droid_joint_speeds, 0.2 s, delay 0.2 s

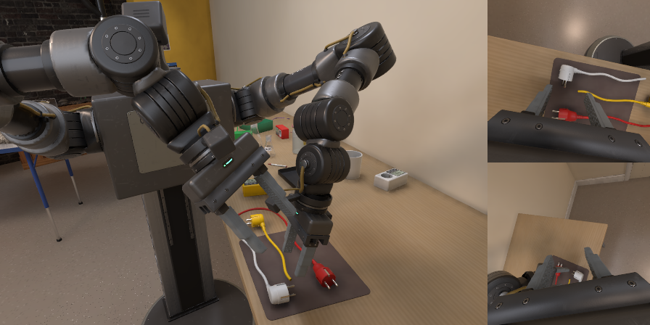R joints 116 15 -96 97 -57 1 -14, 597 24 275, 43 45 -78, 29 -89 -35, 59. L joints 117 24 -125 109 -45 21 -107, 497 132 97, -6 -25 -97, -97 24 0, 62. Torso joints 644. Base. Camera 881 -141 503, -84 38 -37, 44 90 -6

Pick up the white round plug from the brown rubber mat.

[0.00, -0.01, 0.00, -0.02, 0.00, 0.00, -0.01, 0.46, -0.07, -0.05, 0.00, -0.04, 0.02, -0.05, 0.01, 0.44, 0.000, 0.000, 0.000, 0.00]
